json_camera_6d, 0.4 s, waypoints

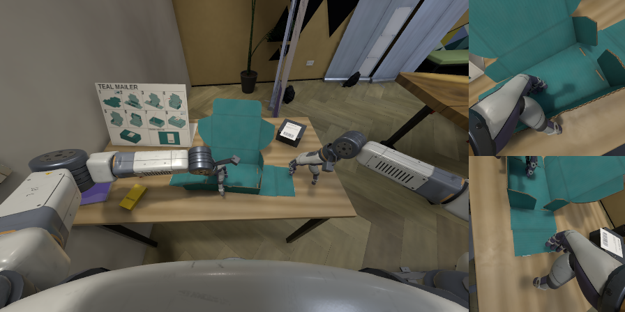R 280 86 643, 12 77 63, -73 -36 58, 76, tips 15 1 124, 21 92 125, 4 92 125, -13 93 121, -27 94 107. L -45 115 654, 19 82 54, -5 55 -83, 89, tips 15 5 124, 21 -98 125, 4 -99 125, -12 -99 121, -27 -98 106. Base. Head 0 52. Camera 1400, 0 -62 -79
{"right": {"position": [0.280, 0.086, 0.643], "rotation": [-0.675, 0.523, -0.520, -0.729, -0.361, 0.582], "gripper": 0.076, "thumb": [0.015, 0.001, 0.124], "index": [0.021, 0.092, 0.125], "middle": [0.004, 0.092, 0.125], "ring": [-0.013, 0.093, 0.121], "little": [-0.027, 0.094, 0.107]}, "left": {"position": [-0.045, 0.115, 0.654], "rotation": [0.981, -0.128, -0.145, -0.052, 0.552, -0.832], "gripper": 0.089, "thumb": [0.015, 0.005, 0.124], "index": [0.021, -0.098, 0.125], "middle": [0.004, -0.099, 0.125], "ring": [-0.012, -0.099, 0.121], "little": [-0.027, -0.098, 0.106]}, "base": [0.000, 0.000, 0.000], "head": [0.001, 0.907]}

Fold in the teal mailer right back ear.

{"right": {"position": [0.320, 0.087, 0.638], "rotation": [-0.471, 0.675, -0.568, -0.829, -0.118, 0.547], "gripper": 0.076, "thumb": [0.015, 0.001, 0.124], "index": [0.021, 0.092, 0.125], "middle": [0.004, 0.093, 0.125], "ring": [-0.013, 0.094, 0.121], "little": [-0.027, 0.095, 0.108]}, "left": {"position": [-0.046, 0.131, 0.663], "rotation": [0.981, -0.137, -0.138, -0.052, 0.496, -0.867], "gripper": 0.092, "thumb": [0.015, 0.004, 0.125], "index": [0.021, -0.098, 0.125], "middle": [0.002, -0.109, 0.127], "ring": [-0.013, -0.099, 0.121], "little": [-0.028, -0.099, 0.106]}, "base": [0.000, 0.000, 0.000], "head": [0.001, 0.907]}
